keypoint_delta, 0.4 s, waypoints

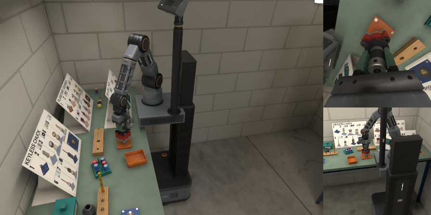R -227 784 1015, 2 100 1, -55 2 -83, 36. Base. Camera 915, 1 54 84, 100 -1 0

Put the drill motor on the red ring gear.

R501508500479501470518500530 B500500500
